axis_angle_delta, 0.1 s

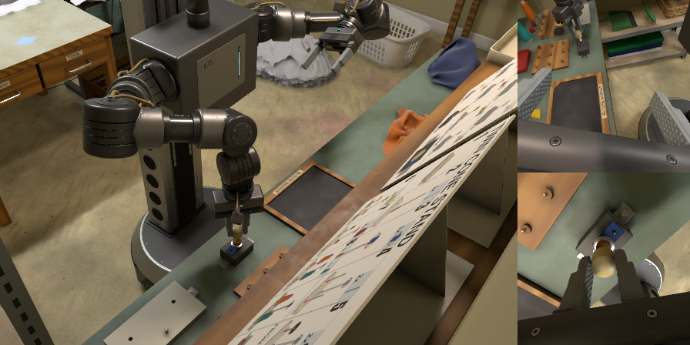R 457 -349 93, 0 0 -100, -65 -76 0, 25. L 397 89 309, -9 -87 -48, -89 29 -36, 110. Base. Camera 913 -952 980, -41 61 -68, 81 58 4

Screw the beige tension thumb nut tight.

right position: 0.0 0.0 0.0; rotation: 0.00 0.00 -1.00 28.0; gripper: 1.9
left position: 0.0 0.0 0.0
base: 0.0 0.0 0.0
